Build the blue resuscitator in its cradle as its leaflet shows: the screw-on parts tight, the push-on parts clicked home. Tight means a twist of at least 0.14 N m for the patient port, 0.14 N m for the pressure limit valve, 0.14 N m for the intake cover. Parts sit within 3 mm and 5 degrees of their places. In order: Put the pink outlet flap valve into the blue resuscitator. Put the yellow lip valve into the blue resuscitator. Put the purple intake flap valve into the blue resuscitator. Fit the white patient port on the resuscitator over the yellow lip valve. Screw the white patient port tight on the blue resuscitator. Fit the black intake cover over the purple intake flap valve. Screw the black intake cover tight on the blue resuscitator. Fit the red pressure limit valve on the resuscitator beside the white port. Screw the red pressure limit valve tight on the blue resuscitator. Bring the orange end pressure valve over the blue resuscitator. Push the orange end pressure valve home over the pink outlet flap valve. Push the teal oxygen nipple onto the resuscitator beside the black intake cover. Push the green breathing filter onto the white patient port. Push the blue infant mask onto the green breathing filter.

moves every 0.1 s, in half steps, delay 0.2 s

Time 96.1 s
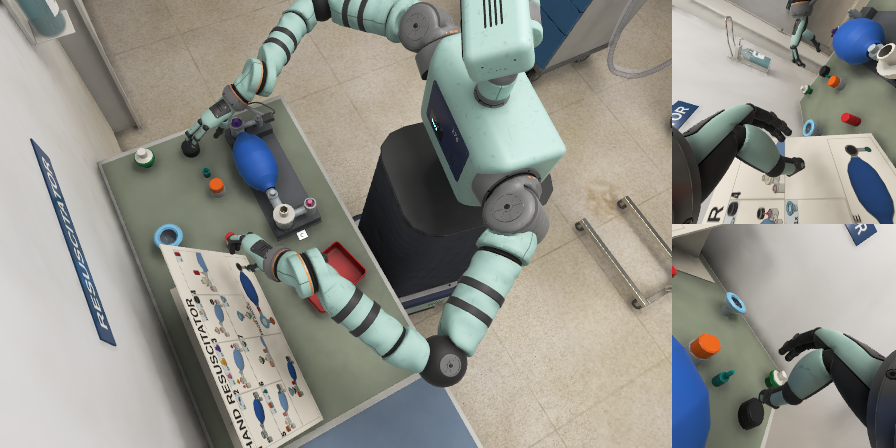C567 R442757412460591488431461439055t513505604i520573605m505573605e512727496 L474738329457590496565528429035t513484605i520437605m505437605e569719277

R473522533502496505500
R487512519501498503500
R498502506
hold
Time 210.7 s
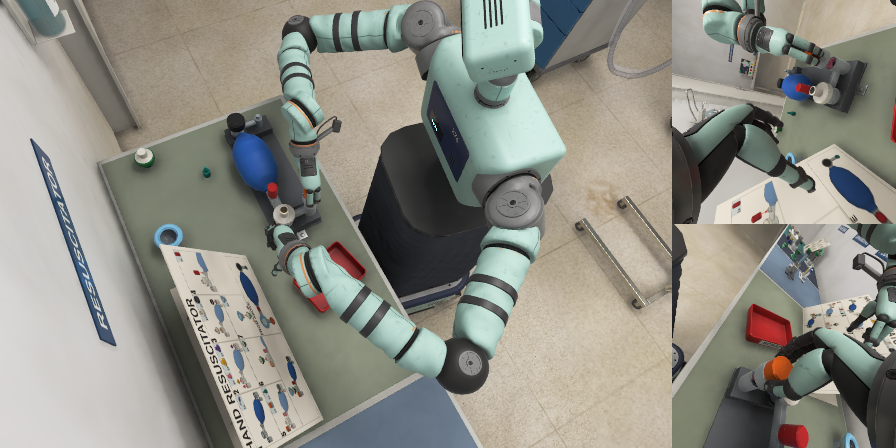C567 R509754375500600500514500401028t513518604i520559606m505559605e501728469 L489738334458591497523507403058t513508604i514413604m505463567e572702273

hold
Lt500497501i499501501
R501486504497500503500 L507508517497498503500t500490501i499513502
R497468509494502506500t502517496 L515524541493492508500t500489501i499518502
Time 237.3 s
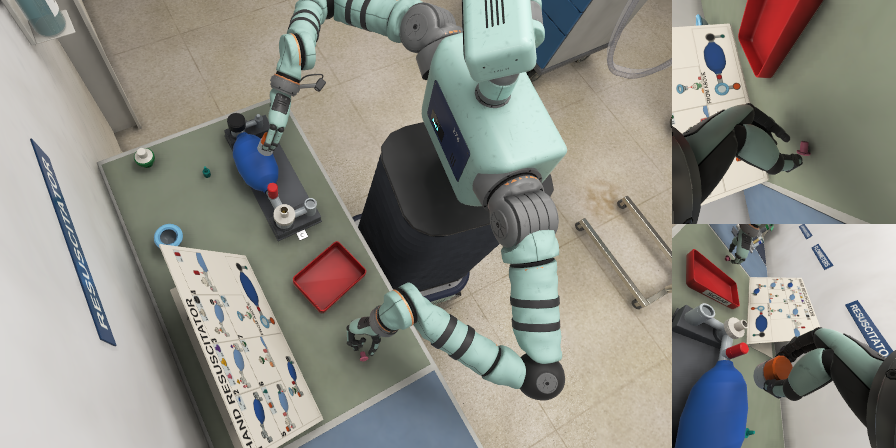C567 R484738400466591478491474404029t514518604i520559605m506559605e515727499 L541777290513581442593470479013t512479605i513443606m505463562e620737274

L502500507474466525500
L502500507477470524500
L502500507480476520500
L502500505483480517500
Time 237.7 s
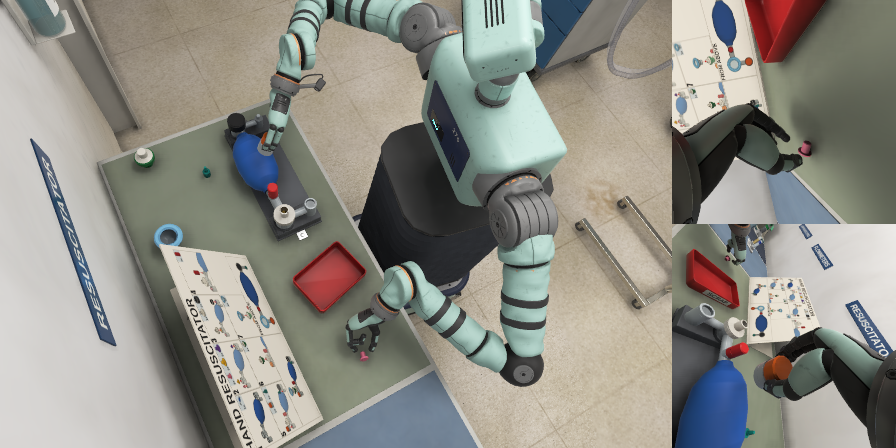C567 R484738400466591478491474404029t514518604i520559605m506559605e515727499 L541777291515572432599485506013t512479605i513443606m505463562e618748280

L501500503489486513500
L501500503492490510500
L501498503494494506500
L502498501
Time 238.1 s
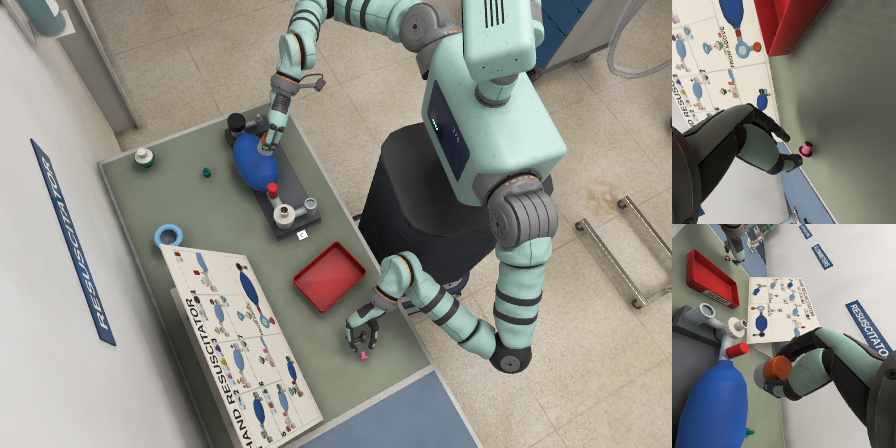C567 R484738400466591478491474404029t514518604i520559605m506559605e515727499 L541777292516566427598499521013t512479605i513443606m505463562e617757288

hold
hold
hold
L501506496
L503514491
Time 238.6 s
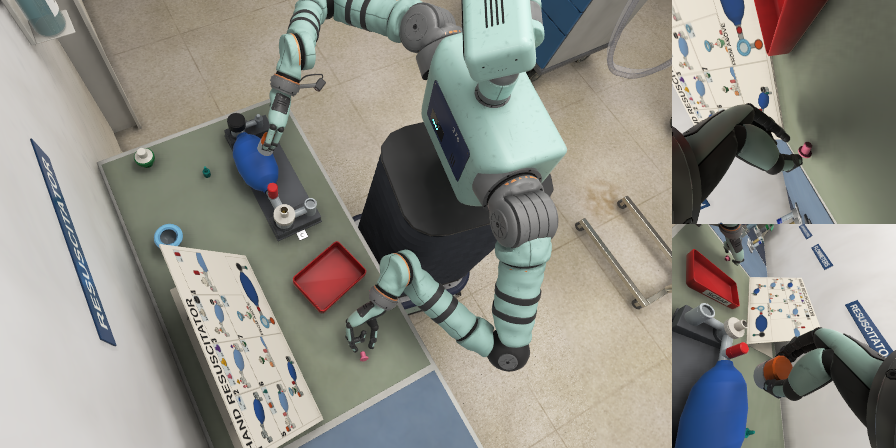C567 R484738400466591478491474404029t514518604i520559605m506559605e515727499 L541778292516565426598500522013t512479605i513443606m505463562e617758288

L504518489
L505516491502500501500
L505512493
L502510494
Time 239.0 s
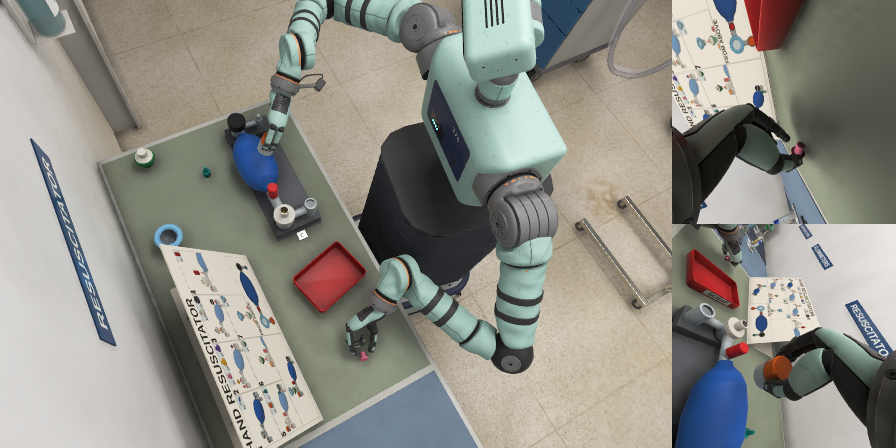C567 R484738400466591478491474404029t514518604i520559605m506559605e515727499 L541781290516565426598500522013t512479605i513443606m505463562e618756287

L501508496
L503504499
hold
hold
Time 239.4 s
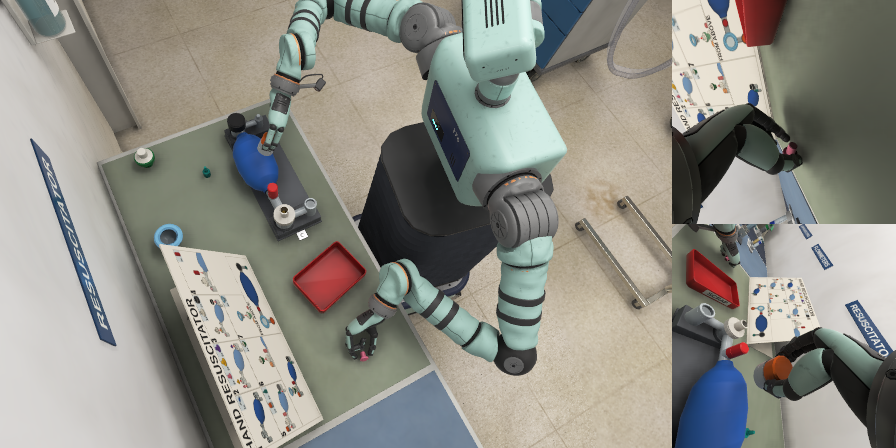C567 R484738400466591478491474404029t514518604i520559605m506559605e515727499 L541784289516566426598500522013t512479605i513443606m505463562e619755286

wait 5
Rt500518495i499491498m499492497
Lt500494500i500506500
L502498501
Li501507500e495496496
Lt500495500i501507500
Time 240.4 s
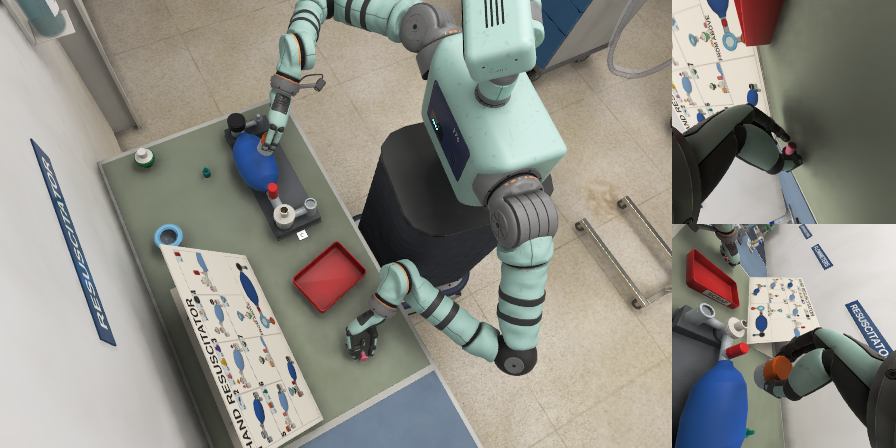C567 R484738400466591478491474404028t513518604i520559605m506559605e515727499 L541784289516566426598500522010t513477605i512445606m505463562e619755286

Lt500495500i501506500
Lt500495500i501507500
Lt501497499i501505498
Lt501493497i501509496m500500498
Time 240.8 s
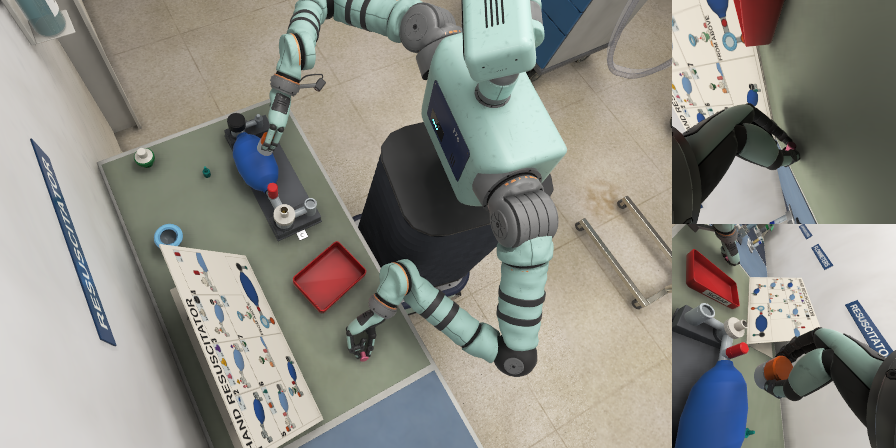C567 R484738400466591478491474404028t513518604i520559605m506559605e515727499 L541784289516566426598500522003t512472605i513450606m505463562e619754285

Lt501492497i501509496m500500497
Lt501494498i501505498
Lm500500497
Lm500500497
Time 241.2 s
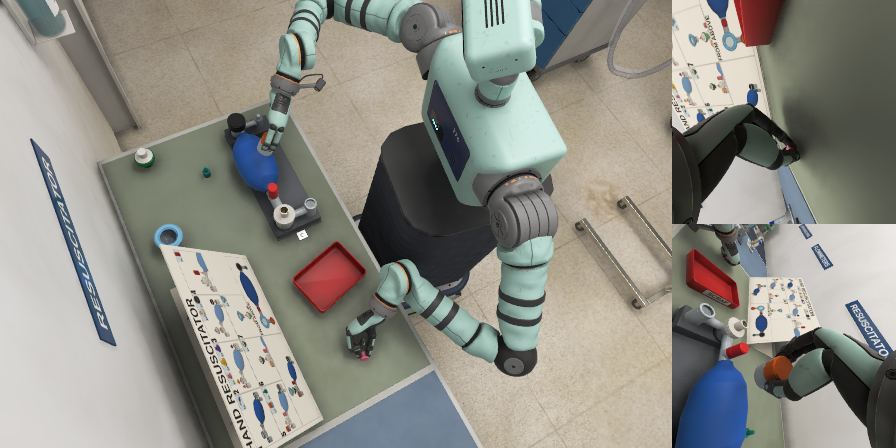C567 R484738400466591478491474404028t513518604i520559605m506559605e515727499 L541784289516566426598500522002t513472605i513452605m505463560e619754285

hold
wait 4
L503494499
L503488499
L502482501
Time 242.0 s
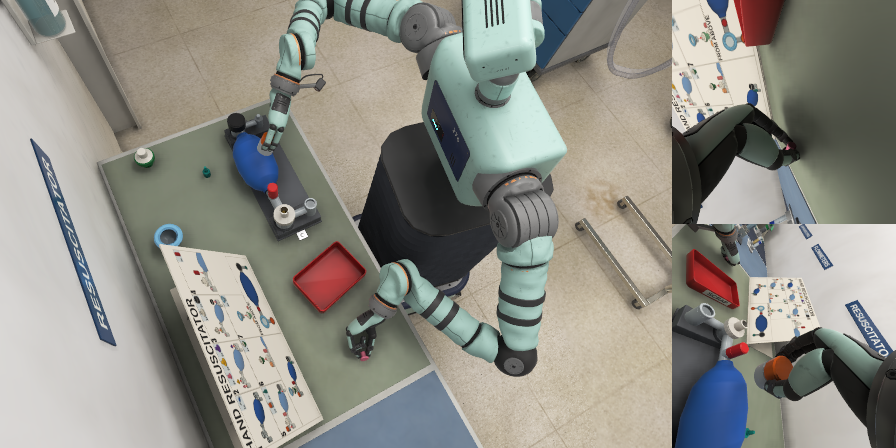C567 R484738400466591478491474404028t513518604i520559605m506559605e515727499 L541784289516566426598500522002t513472604i514452606m505463557e619754285

L501478503
L502474501
L502474501
L500478500
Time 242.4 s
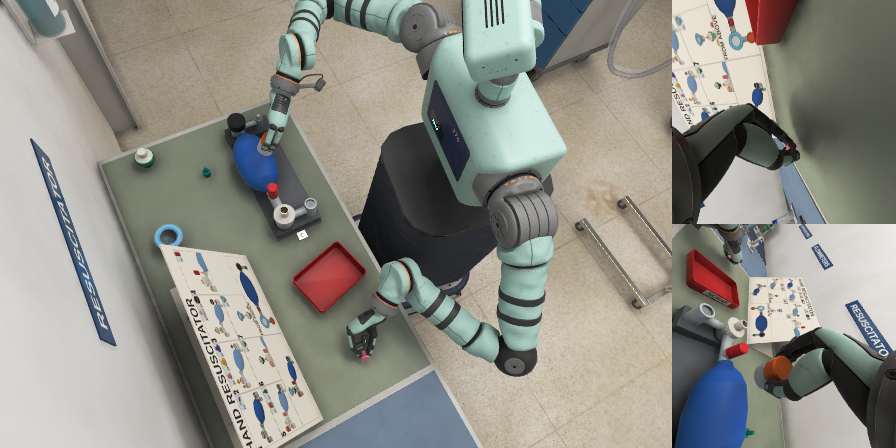C567 R484738400466591478491474404028t513518604i520559605m506559605e515727499 L541780289516566427598500522002t513472604i514452606m505463557e619754285

L500484500
L502492501
hold
hold
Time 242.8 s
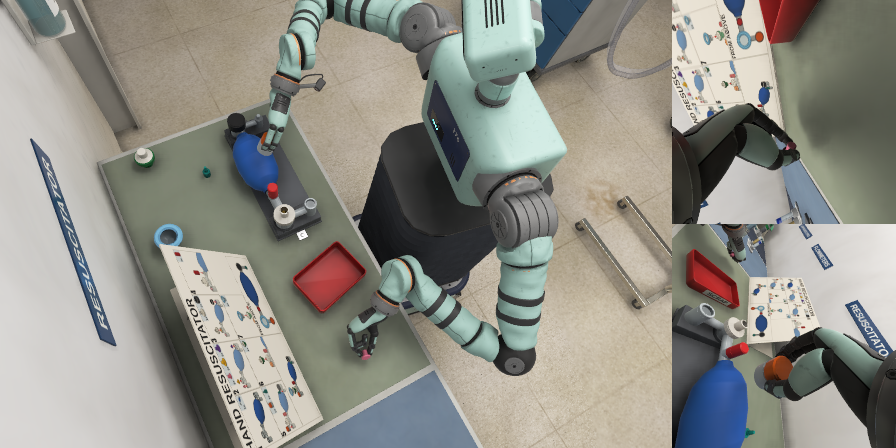C567 R484738400466591478491474404028t513518604i520559605m506559605e515727499 L541777289516566427598500522002t513472604i514452606m505463557e618755285

Le493494495
Le483474475
Le471450458
Lt501494498i501506498m500500499e464438453
Lt501492498i501508498m500500498e459432455
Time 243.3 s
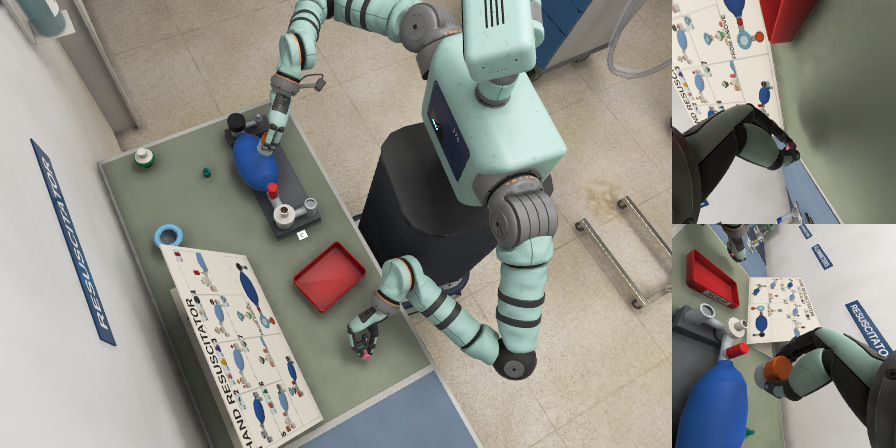C567 R484738400466591478491474404028t513518604i520559605m506559605e515728499 L541777289516565426598500522002t513472604i514452606m505463557e615749280

L502496501t501491497i501509497e458434464
Lt501490497i501510497m500500498e471458479
Lt501489497i502511496m500500498
Lt501491498i501509497
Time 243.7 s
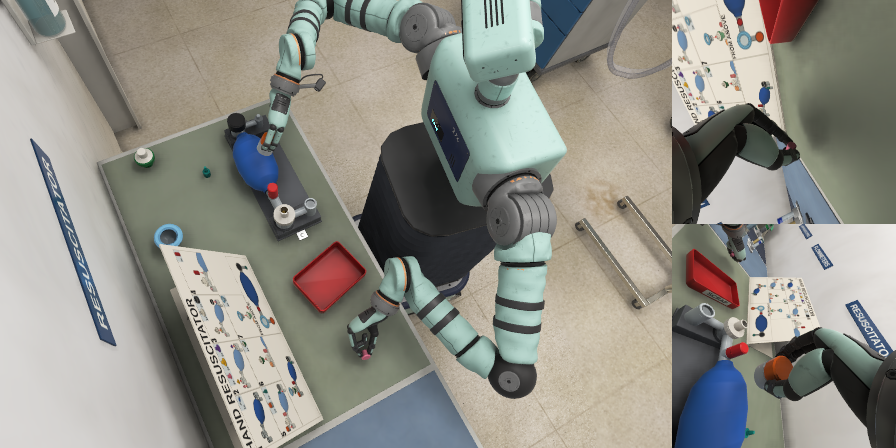C567 R484738400466591478491474404028t513518604i520559605m506559605e515727499 L541776288516565426598500522002t513472604i513452606m505463555e608736273

Lt501495498i501505498m500499499
L502498501501500498500
L494492504504498501500t501495498m500500501
L469478515511496510500m500501502
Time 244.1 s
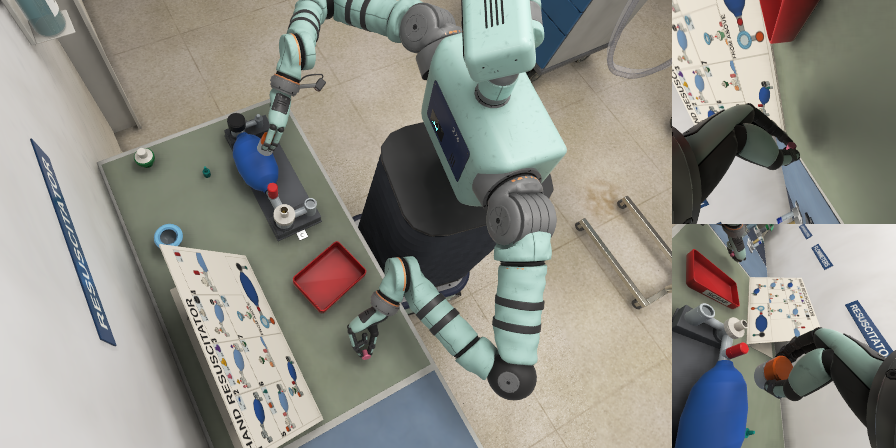C567 R484738400466591478491474404028t513518604i520559605m506559605e515727499 L541776289517566426598500522002t513472604i513452606m505462554e608736273

L446466527521496518500
L433462540532494524500e453516513
L427462548539492529500t501494498i501506498e450518516
L434466553540492529500t501492498i501507498e452522521
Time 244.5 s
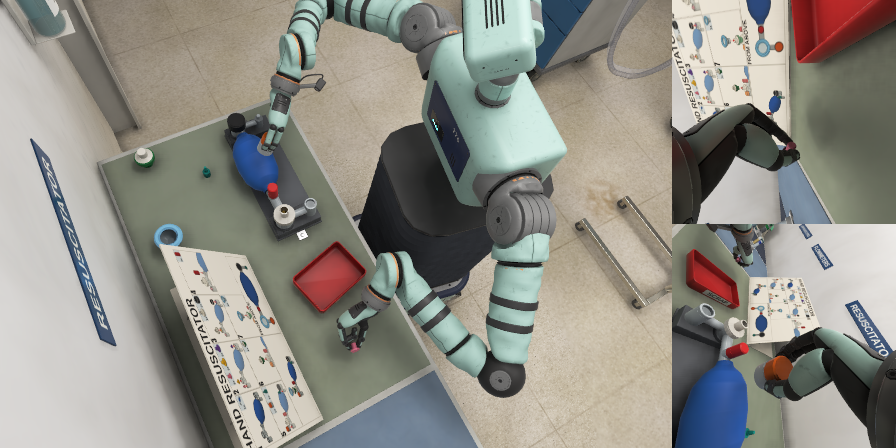C567 R484738400466591478491474404028t513518604i520559605m506559605e515727499 L533772293512575435597506525002t513472604i514452605m505463556e604739274

L445472559541492527500t501491498i501508498m500499499e460526524
L455476560541492527500i501509497m500499498e467528526
L464480564544492526500t501490497i502511496e473528527
L472484566544492526500t501489497i502512496m500500498e480530527
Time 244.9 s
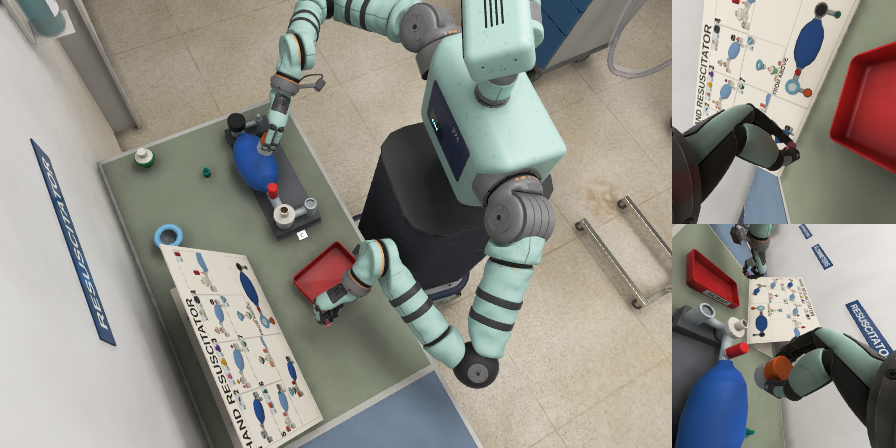C567 R484738400466591478491474404028t513518604i520559605m506559605e515727499 L518766306498593462592517536002t513471604i513452606m505463555e593744278

L476486568544492524500i502511496e485530529
L482486568545492522500e491530531
L487488572545494522500
Rt502517495 L491490573545496522500
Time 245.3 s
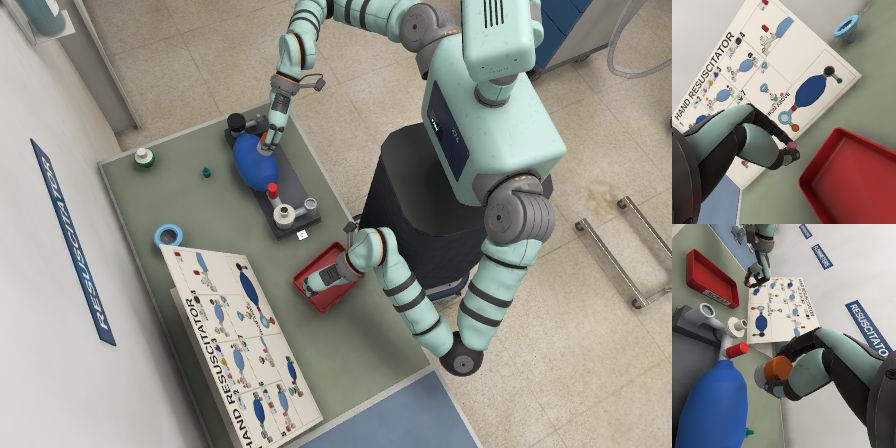C567 R484738400466591478491474404028t513518604i520559605m506559605e515727499 L511764322482598494586519548002t513472604i514452606m505462553e589751285

L495490575546496521500
L498492578548496519500
L500494578546496519500e512536538
L502492584546498521500e516534540
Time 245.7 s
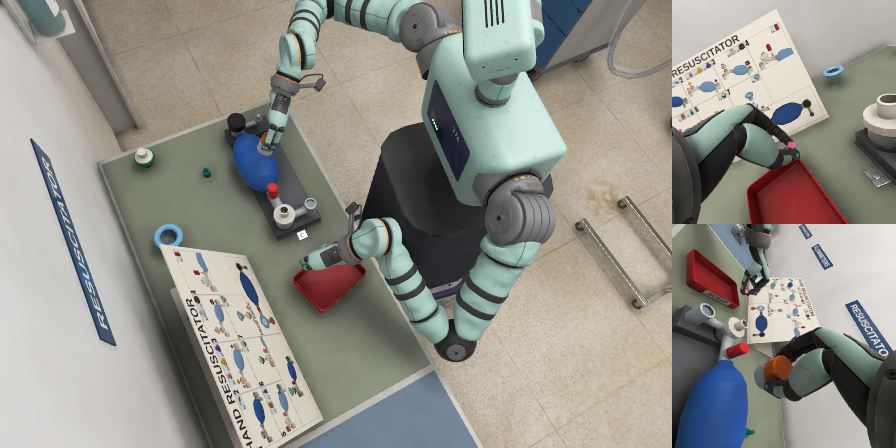C567 R484738400466591478491474404028t514518604i520559605m506559605e515727499 L508762341464588531580512558002t513472604i514452606m505462553e589761295

L506494585544500520500e518536545
L509496582541500517500e519534547
L508496577535500515500e517530547
L508498567527502514500t501490496i502510496e516522540
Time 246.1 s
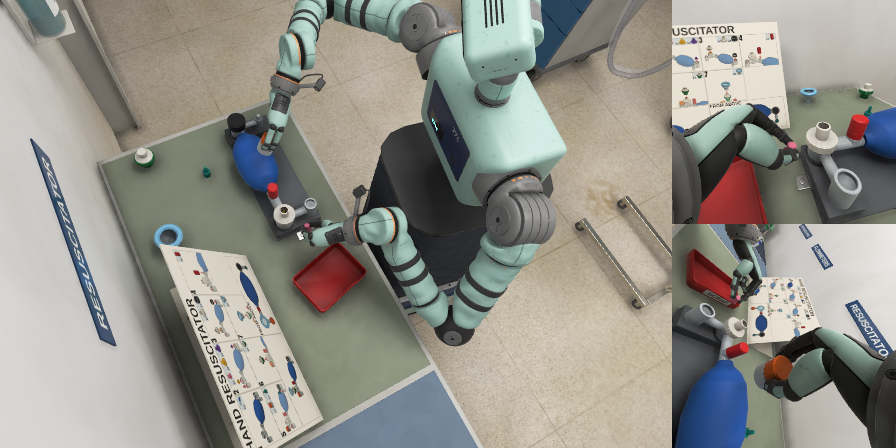C567 R484738400466591478491474404028t514518604i520559605m506559605e515727499 L508760358454571553578505562002t513472604i514452606m505462553e592767302

L511502553520502509500t501493498i501507498e515516531
L509506535513502507500t500495499i500505499m500500501
L506510519507502505500t500495499m500500502
L504506508
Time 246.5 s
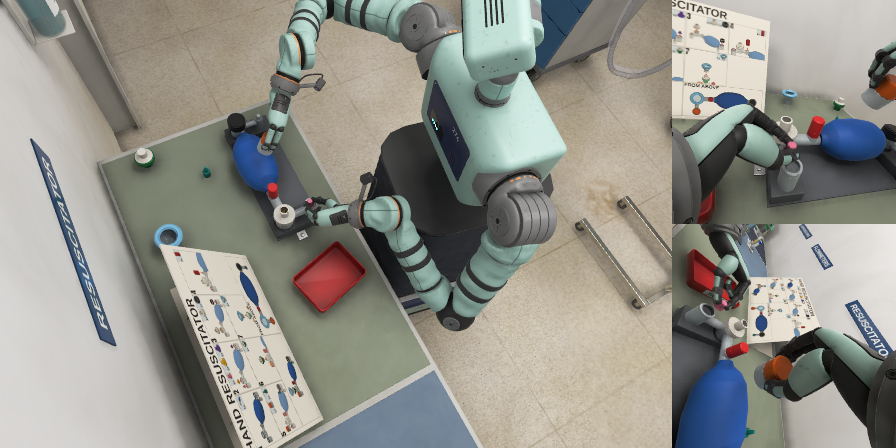C567 R484738400466591478491474404028t514518604i520559605m506559605e515727499 L509761373448555566579500562002t513472604i514452606m505462553e596773312

Li501506498m500500502
hold
hold
hold
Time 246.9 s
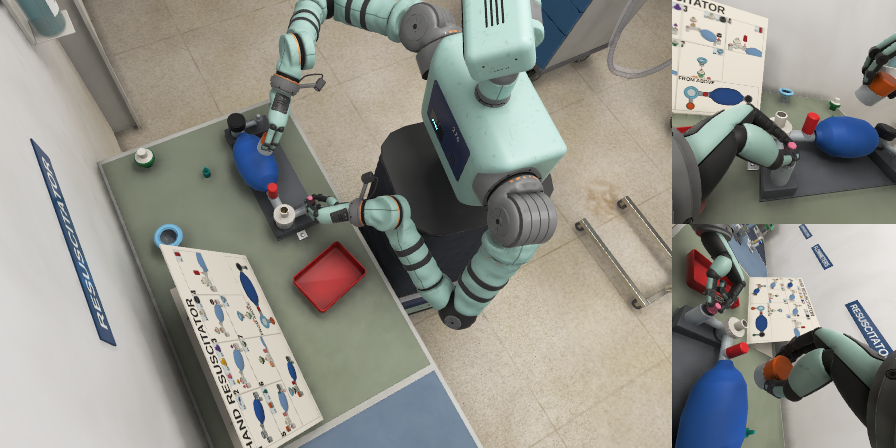C567 R484738400466591478491474404028t514518604i520559605m506559605e515727499 L509762374448553567579500561002t513472605i513452606m505463555e597773313

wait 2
L502498501
hold
L503498499499500502500
L506500496498500506500
L506504496
L503506499
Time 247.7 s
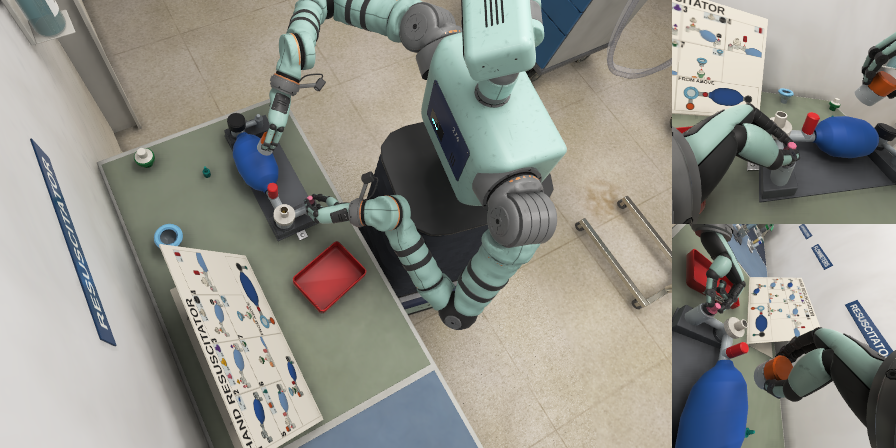C567 R484738400466591478491474404028t514518604i520559605m506559605e515727499 L509762374448553567579501561002t513472605i513452606m505463556e597773313

L503506499499498502500
L503506499
L502506501500500500500
L502506501
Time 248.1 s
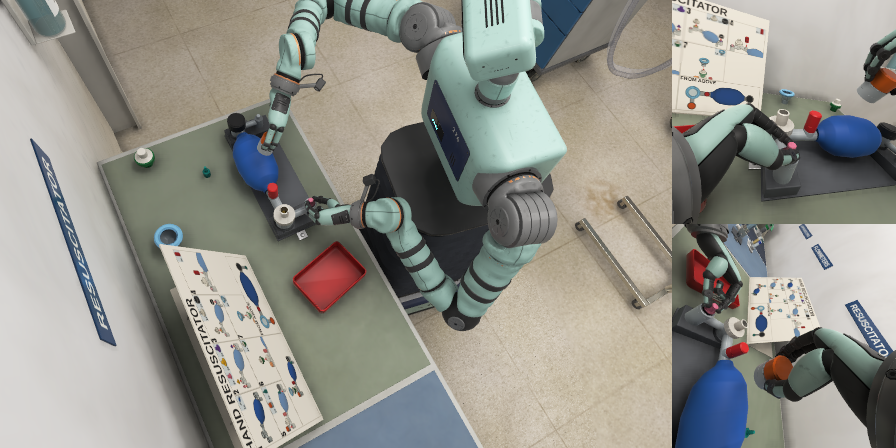C567 R484738400466591478491474404028t514518604i520559605m506559605e515727499 L510764374446553566579503562002t513472605i513452606m505463556e599773312

L503504499
hold
Rt500517496
hold
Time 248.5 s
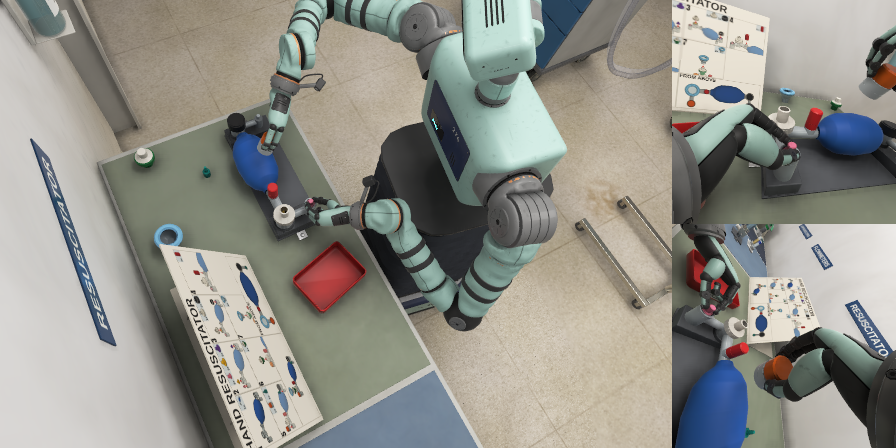C567 R484738400466591478491474404028t514518604i520559605m506559605e515727499 L510765374447553566579503561002t514472605i513452606m505463556e600773312

hold
hold
hold
Lt500496499i501504499
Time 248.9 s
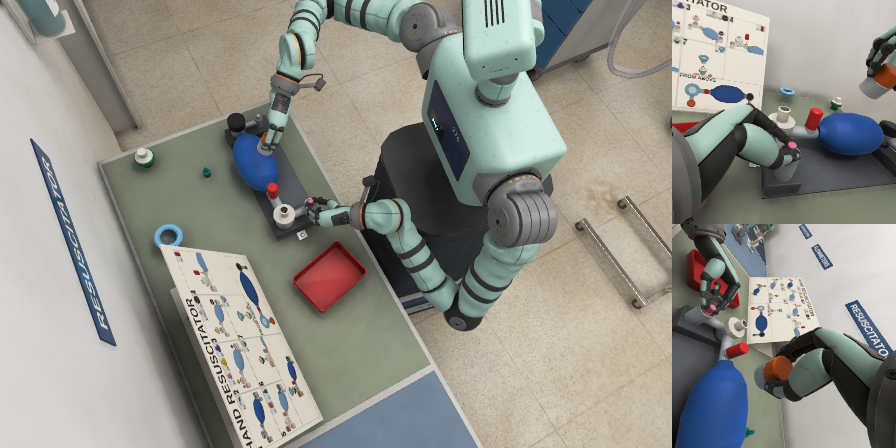C567 R484738400466591478491474404029t513518604i520559605m506559605e515727499 L510765374447553566579502561002t514472605i513452606m505463556e600773312

Lt500499500i500501500
Lt500501500i500499500
Lt500502500i500499500
Lt500503500i500498500
Lt500503500i500497500
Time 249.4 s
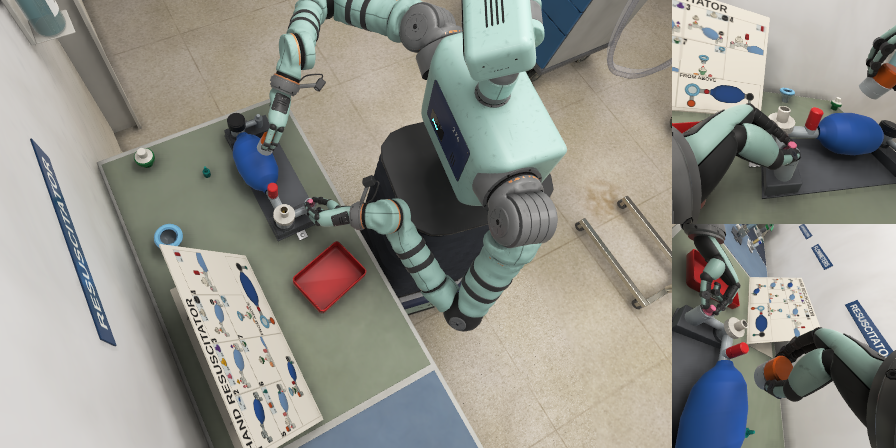C567 R484738400466591478491474404029t513518604i520559605m506559605e515727499 L510765374447553566579502561003t514472605i513451606m505463556e600774312

Lt499506500i499491499m500500501
Lt499504500i499493499m500501503
Lt499502500m500501504
Li500499500m500499503
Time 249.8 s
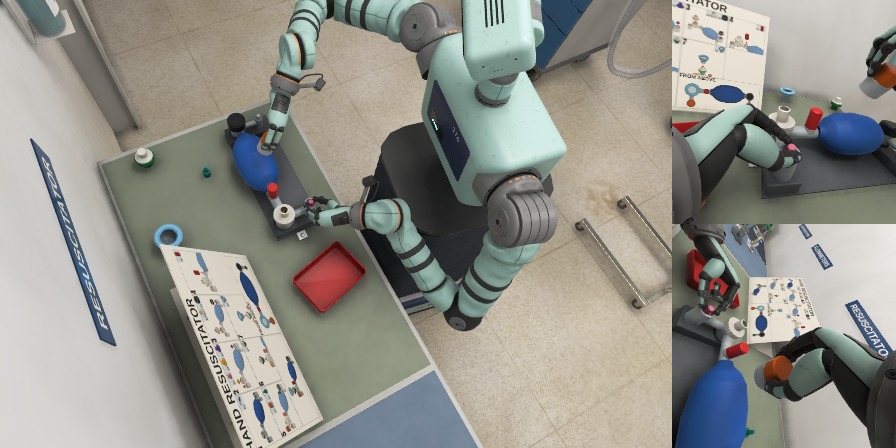C567 R484738400466591478491474404029t513518604i520559605m506559605e515727499 L510765374447553566579503561010t513477605i513446606m506463556e600774312

Lm500499503
Lm500500502
Lm500500502
hold
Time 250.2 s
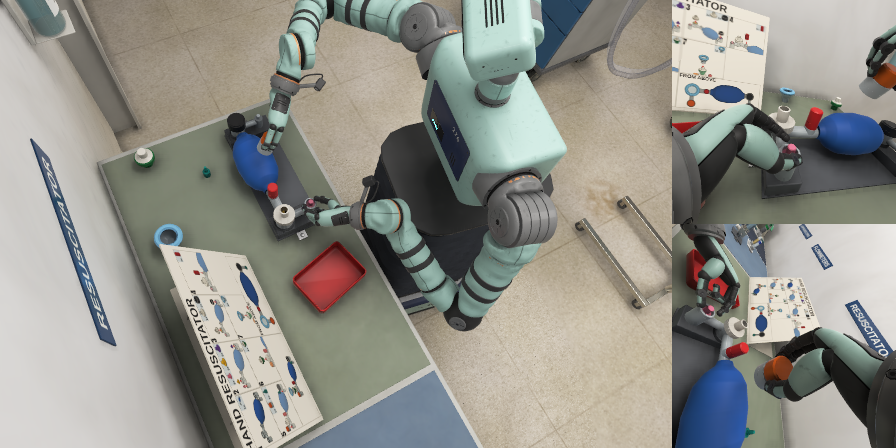C567 R484738400466591478491474404029t513518604i520559605m506559605e515727499 L510765374447553566579503561013t513478605i513443605m506463560e600774312

Lm500500501
L500496500
L503492499
L505490498
L506486494
L508478490e493494489
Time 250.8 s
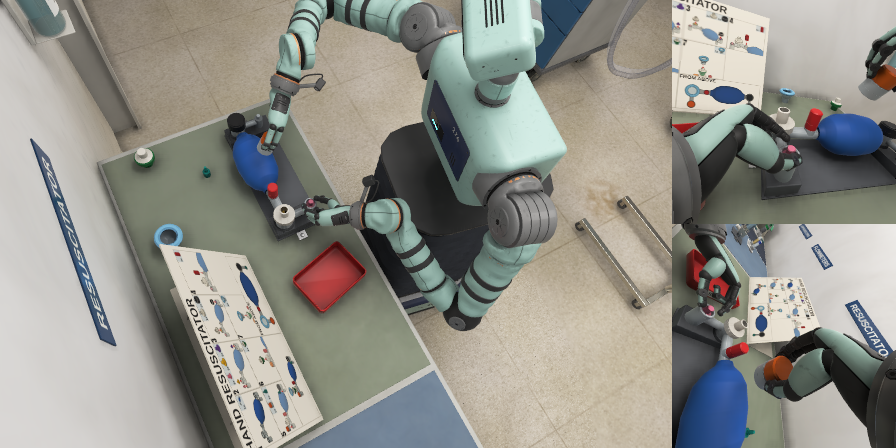C567 R484738400466591478491474404029t513518604i520559605m506559605e515727499 L510764374447553566579503561013t513478605i513443605m506463562e600774312

L511470487
L514466486
L514464486
L513468488
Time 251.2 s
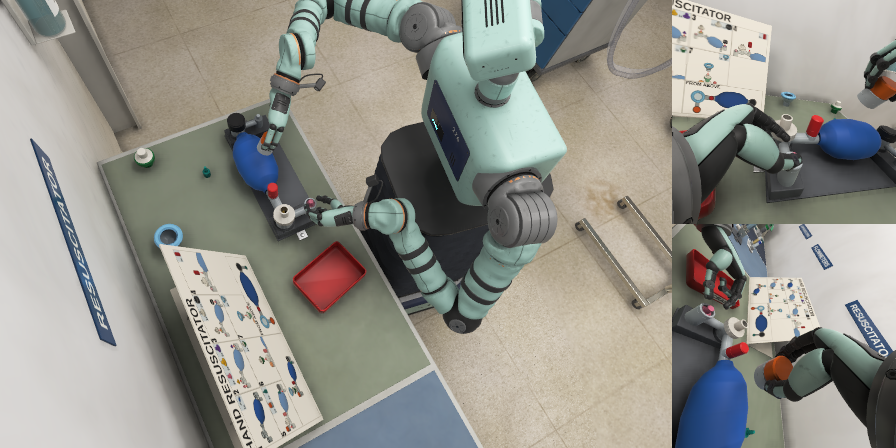C567 R484738400466591478491474404029t513518604i520559605m506559605e515727499 L511760371447553566579502561013t513478605i513443605m506463562e599773310

L510474491
L506486496
Rt502518496
hold
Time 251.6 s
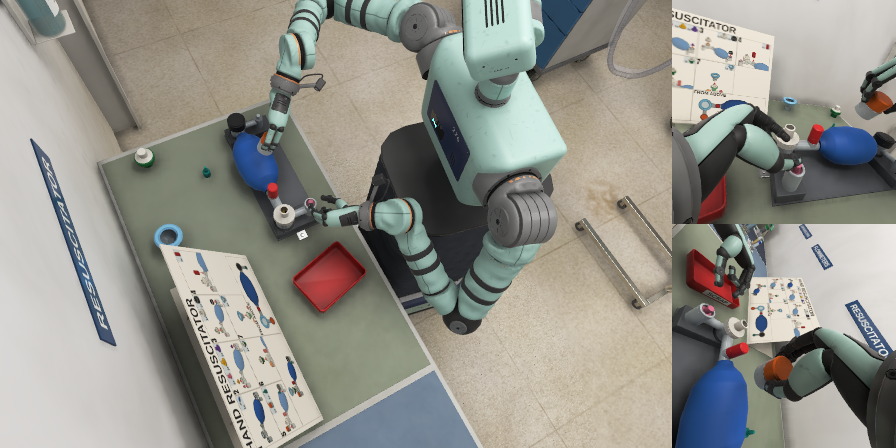C567 R484738400466591478491474404029t513518604i520559605m506559605e515727499 L513754369447553566579502561013t513478605i513443605m506463562e599772310

hold
hold
hold
hold
hold
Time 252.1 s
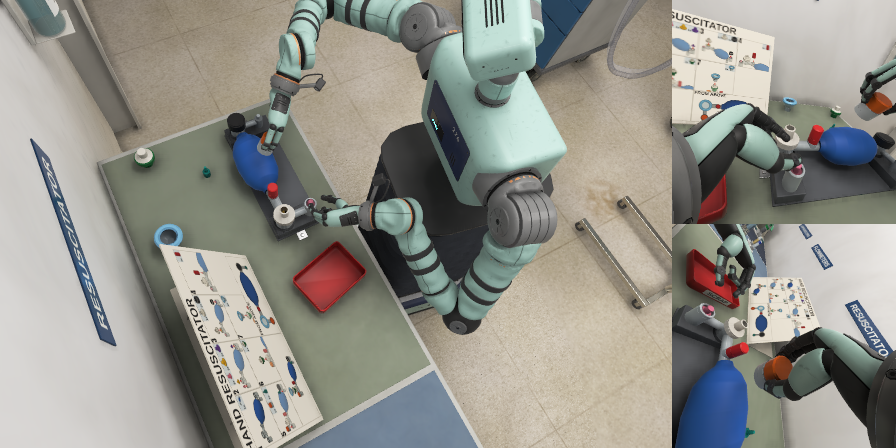C567 R484738400466591478491474404028t513518604i520559605m506559605e515727499 L513754369447553566579503562013t513478605i513443605m506463562e599772310

L503496499
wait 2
R514504490503498499500 L493500491487502502500
R524510479506494496500 L485502484471506503500e468480470
R530512470506490494500 L480502478462510505500e462470459
R534514465509488493500 L475504474457512508500e463466455
R539516461510484491500 L475504474455516507500e464458451
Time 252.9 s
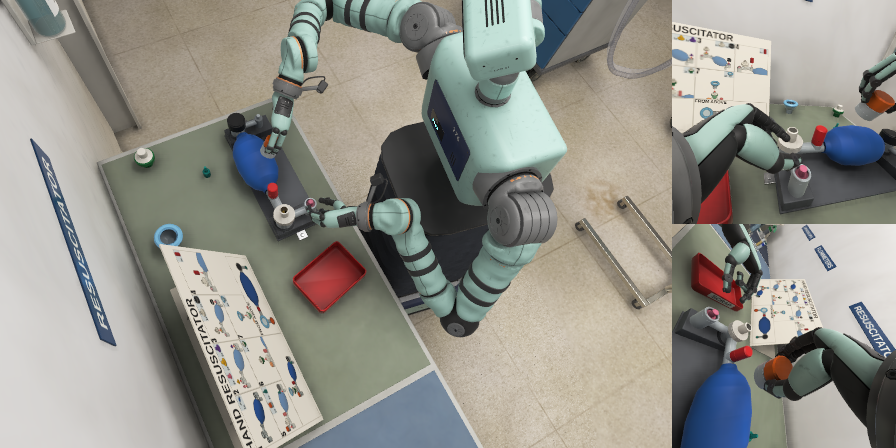C567 R486740398467592480492476403028t513518604i520559605m506559605e513728497 L511754367447559561580510559013t513478605i513443605m506463562e596770307

R543518458510482491500 L475504474455518507500e465452449
R543516458510480489500 L475502474457520508500
R540516459510480489500 L478502473457524508500
R538514460510482489500 L479500469457524506500
